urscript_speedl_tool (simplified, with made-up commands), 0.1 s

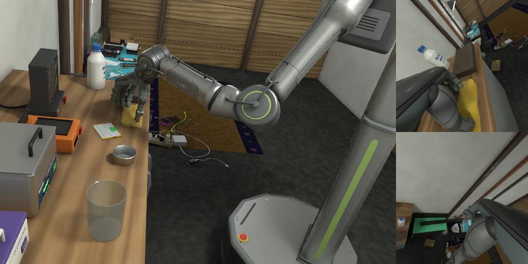R 53 -360 1466, 0 100 0, -87 0 50, 114, tips 18 -13 147, 25 124 148, 5 125 149, -15 125 145, -33 123 122. L -132 547 1035, -9 99 -5, 52 1 -86, 83, tips 17 -5 148, 24 -106 149, 5 -106 149, -15 -107 145, -33 -109 129. Camera 1365, 8 50 86, 99 -17 0

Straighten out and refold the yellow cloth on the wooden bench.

right: speedl(in_tool([0.000, 0.000, 0.000, 0.00, 0.00, 0.00]), a=5)
right: rq_move(0)
right: set_thumb([0.000, 0.000, 0.000])
right: set_index([0.000, 0.000, 0.000])
right: set_middle([0.000, 0.000, 0.000])
right: set_ring([0.000, 0.000, 0.000])
right: set_little([0.000, 0.000, 0.000])
left: speedl(in_tool([-0.001, 0.015, 0.002, 0.00, 0.00, 0.00]), a=5)
left: rq_move(22)
left: set_thumb([0.004, 0.024, -0.004])
left: set_index([0.005, -0.023, -0.004])
left: set_middle([0.000, 0.000, 0.000])
left: set_ring([0.000, 0.000, 0.000])
left: set_little([0.000, 0.000, 0.000])
